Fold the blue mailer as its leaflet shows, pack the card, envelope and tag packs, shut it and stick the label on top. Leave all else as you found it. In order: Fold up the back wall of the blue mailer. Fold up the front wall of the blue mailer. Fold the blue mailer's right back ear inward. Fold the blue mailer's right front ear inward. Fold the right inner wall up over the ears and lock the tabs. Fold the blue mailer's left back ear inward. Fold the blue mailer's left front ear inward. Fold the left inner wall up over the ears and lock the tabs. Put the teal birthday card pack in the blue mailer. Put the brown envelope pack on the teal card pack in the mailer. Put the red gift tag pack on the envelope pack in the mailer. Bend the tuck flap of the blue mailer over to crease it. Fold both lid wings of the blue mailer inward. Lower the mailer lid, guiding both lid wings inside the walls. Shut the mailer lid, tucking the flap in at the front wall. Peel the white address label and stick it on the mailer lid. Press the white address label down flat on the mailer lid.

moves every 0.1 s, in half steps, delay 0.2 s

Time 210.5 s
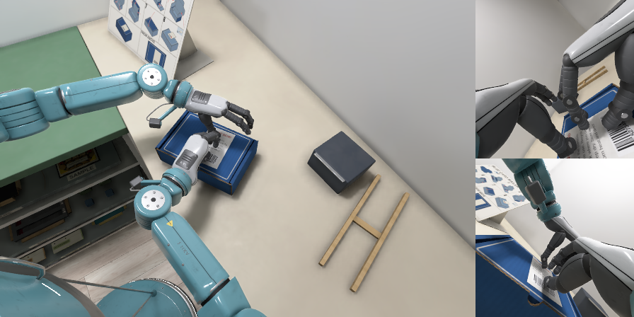C560 R489640338533576556538435565015t515532625i521562625m504562625e509621236 L505635348555582486421557522081t516505621i521410626m504409625e395605336

Lt501507498
Lt501505499
Rt500482501 Lt500508499
Lt500505499
Lt500508499
Rt499482502 Lt500505499
Lt499508499
Lt500505499
Rt499483503 Lt499507498
Lt499504499
Lt499508499
Rt499483502 Lt499507499
Lt500504499
Lt500504499
Rt499483502 Lt499507499
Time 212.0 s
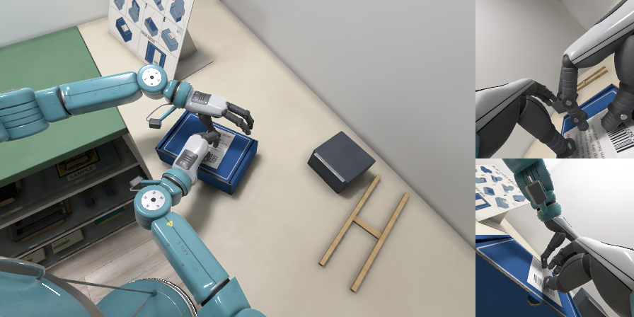C560 R489640338533576556538435565015t515532624i521562625m504562625e509621236 L505635348555582485421557522081t515505621i521410626m504409625e395605336

Lt499504499
Lt499507499
Lt499507499
Lt500504499
Lt499505499
Lt499507499
Rt499484502 Lt499505500
Lt499505499
Lt499507499
hold
Lt500504499
Lt500505499
Lt499507499
Lt499505500
Lt499505499
Lt499507499
L500514500
R502520500t500483502 L501512504t499504499
R502524500 L504510509t500505499
L507510517t499507499
L510510520t498504499
L510510520t495504499
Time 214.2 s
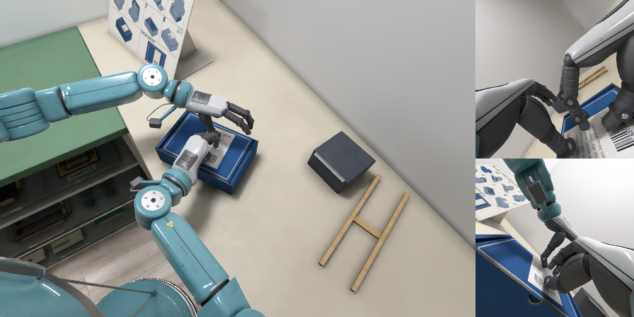C560 R489641338533576556538435565013t515534623i521562625m504562625e508621236 L505635349555582485421557522081t517506620i521410626m504409625e396605336

Lt494504499
L497510496t493506499
Rt499480503 L489512484t494503499
L485512476t495503499
L482512473
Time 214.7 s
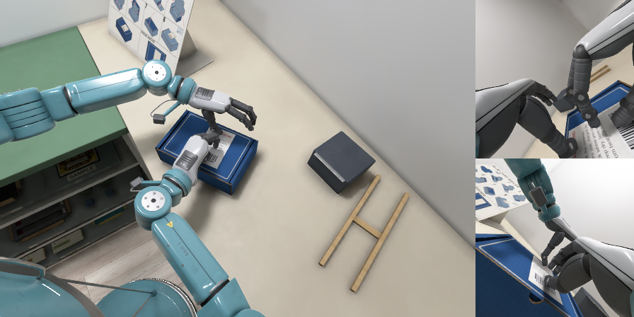C560 R489641338533576556538435565013t515534623i521562625m504562625e508621236 L506635350555582485421557521081t515506620i521410626m504409625e397605335

Rt500479503 L484512473t502505500
L487510478t504506500
L493510485t505509500
Lt506506500
Rt500478503 L498512498t507505499
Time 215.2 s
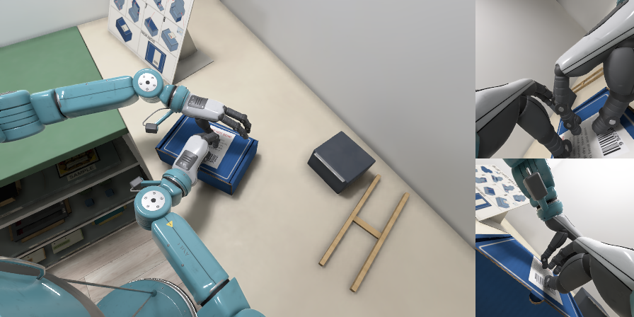C560 R489641338533576556538435565013t515534623i521562625m504562625e508621236 L503635344555582486421557522080t509504620i521410626m504409625e391607336

Lt508505499
Lt508506499
Lt507509499
Rt500477503 Lt507506500
hold
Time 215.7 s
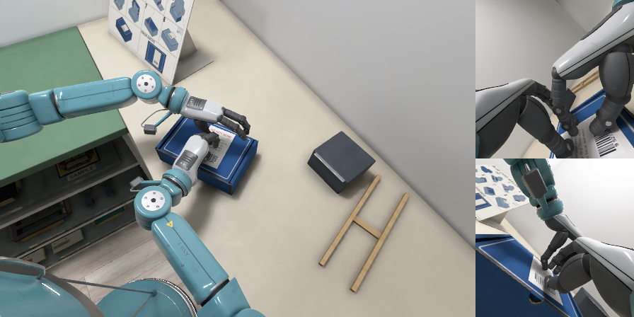C560 R489641338533576556538435565014t515533623i521562625m504562625e508621236 L502635344555582486421557522081t514505621i521410626m504409625e391607336

hold
Rt501477503
Lt504507499
Lt504505499
Lt504507499
Lt504505499
Rt501477503 Lt504507499
Lt504505499
Lt503507499
Lt503505499
Lt503507499
Lt503505499
Lt503507499
Lt503505499
Lt503508499
Lt504505499
hold
Lt503508499
Lt503505499
R504506499t501470501i500505500m500506500 L498496498
R507474496t501463500i500511500m500512500 L492462500t503508499e483476518
R518446486t500457497i500516500m500516500 L481432506t502502500e469462527
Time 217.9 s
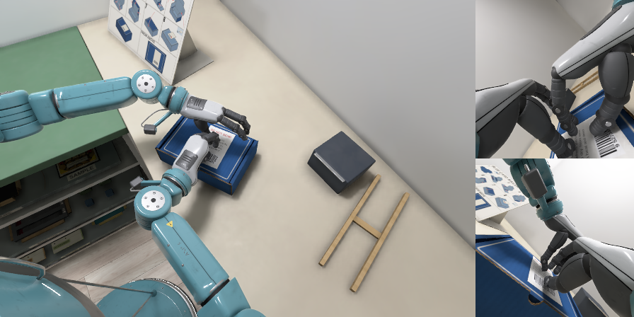C560 R489640338533576556538435565015t515532624i521563625m504562625e509621236 L502635344555582486421557522081t515505621i521410626m504409625e391607336

R533436469t500460493i500517500m500517500 L459426510t499491504e454460525
R545436458500500500500t499485496i500517500m500518500 L444436513t498489504e443468520
R552442455t499509501i500512500 L434444517t498489503e436472515
R554448453t499517504 L430448518
R554450453t500514503 L430448518
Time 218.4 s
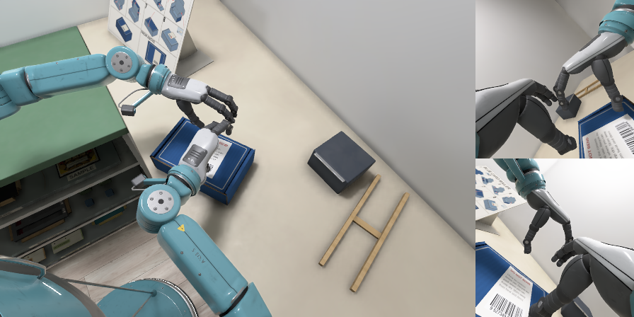C560 R498625330532577555539436566085t516488622i521588626m504589625e519616231 L491618347556582485421557522076t516500624i521410626m504409625e378597342

R554448453t500507501e549470458 L430448518
R554448453e548464456 L430450518
R543458461e537472462 L444460513
R522478479e518486480 L473480505
L494496501
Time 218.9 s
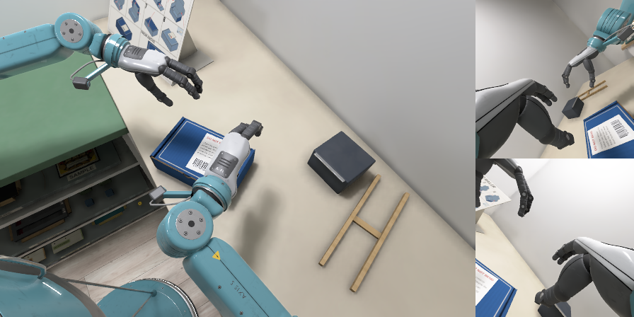C560 R512611318532577556538436566073t516503625i521590626m504591625e532609219 L473605351556582485421558522072t515497624i521410626m504409625e362590342

R500502502
hold
hold
hold
hold
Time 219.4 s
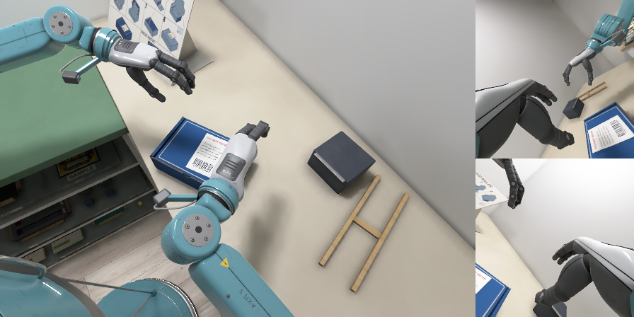C560 R513611317533577555539436566073t516503625i521590626m504591625e532609219 L472604351556582485421557522072t515497624i521410626m504409625e361590342

R498502500
hold
R500502500
hold
hold
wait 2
